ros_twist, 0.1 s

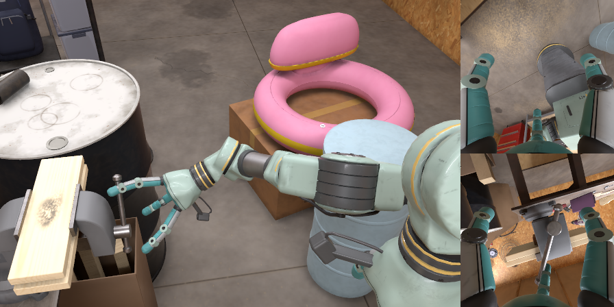R 759 -370 973, 90 16 -41, 19 71 68, 142, tips 0 -82 147, 71 41 147, -61 61 144. L 448 58 1207, 0 0 -100, 0 -100 0, 142, tips 0 82 147, 71 -41 147, -71 -41 147. Camera 650 235 1648, -12 -75 -65, -99 16 -1

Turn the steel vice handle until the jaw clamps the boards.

right_twist: {linear: {x: 0.000, y: 0.028, z: 0.010}, angular: {x: 0.00, y: 0.00, z: 0.00}}
right_gripper: {position: 0.142}
right_thumb: {thumb_x: 0.000, thumb_y: 0.000, thumb_z: 0.000}
right_index: {index_x: 0.000, index_y: 0.000, index_z: 0.000}
right_middle: {middle_x: -0.014, middle_y: -0.021, middle_z: -0.006}
left_twist: {linear: {x: -0.001, y: 0.002, z: 0.000}, angular: {x: 0.00, y: 0.00, z: 0.00}}
left_gripper: {position: 0.142}
left_thumb: {thumb_x: 0.000, thumb_y: 0.000, thumb_z: 0.000}
left_index: {index_x: 0.000, index_y: 0.000, index_z: 0.000}
left_middle: {middle_x: 0.000, middle_y: 0.000, middle_z: 0.000}
